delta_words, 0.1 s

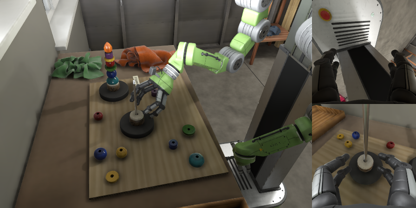R -49 585 646, -64 60 -48, -59 0 80, 67, tips 18 -42 146, 18 42 147, -18 42 147, -18 -42 147. L 422 982 712, 25 82 51, -18 -48 86, 126, tips 18 74 147, 18 -74 147, -18 -74 147, -18 74 147. Base. Camera 1489, 0 66 75, 100 0 0

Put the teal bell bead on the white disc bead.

R right 41 up 9 near 5 ccw 2 close 7t500503500i500495500m500495500r500504500 L right 0 B500500500
